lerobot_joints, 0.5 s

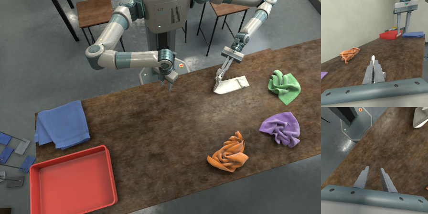R joints 103 35 -89 106 -78 95 -54, 570 -150 192, 0 0 -100, 82 58 0, 42. L joints 48 76 -63 133 -135 14 -151, 561 205 140, 63 -72 -29, -75 -66 1, 5. Torso joints 715. Base. Camera 1141 -300 1238, -40 7 -91, 27 96 -4
{"right_j1.pos": 103.1, "right_j2.pos": 34.9, "right_j3.pos": -88.9, "right_j4.pos": 106.0, "right_j5.pos": -77.5, "right_j6.pos": 95.3, "right_j7.pos": -53.5, "right_grip.pos": 33, "left_j1.pos": 47.6, "left_j2.pos": 75.9, "left_j3.pos": -63.4, "left_j4.pos": 133.1, "left_j5.pos": -134.9, "left_j6.pos": 14.2, "left_j7.pos": -150.7, "left_grip.pos": 4, "t1.pos": 715.2, "forward.pos": 0.0, "left.pos": 0.0, "turn_left.pos": 0.0}

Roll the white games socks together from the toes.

{"right_j1.pos": 103.1, "right_j2.pos": 34.9, "right_j3.pos": -88.9, "right_j4.pos": 106.0, "right_j5.pos": -77.5, "right_j6.pos": 95.3, "right_j7.pos": -53.6, "right_grip.pos": 33, "left_j1.pos": 61.4, "left_j2.pos": 79.0, "left_j3.pos": -78.1, "left_j4.pos": 126.1, "left_j5.pos": -118.7, "left_j6.pos": 4.4, "left_j7.pos": -163.8, "left_grip.pos": 0, "t1.pos": 715.3, "forward.pos": -0.1, "left.pos": 0.0, "turn_left.pos": 0.0}
